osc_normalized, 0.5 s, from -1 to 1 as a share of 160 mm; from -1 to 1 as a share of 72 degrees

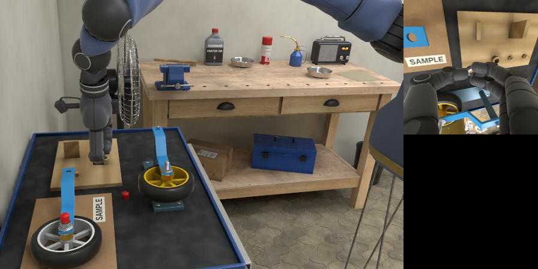R 881 -229 89, -3 -23 -97, -14 -96 23, 3, tips 0 -16 159, 15 10 160, -15 10 160. Camera 910 666 531, -27 -87 -40, -96 28 5

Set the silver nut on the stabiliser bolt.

[-0.414, 0.275, 0.235, -0.004, 0.005, 0.260, 1.00, 0.000, 0.000, 0.000, 0.000, 0.000, 0.000, 0.000, 0.000, 0.000]
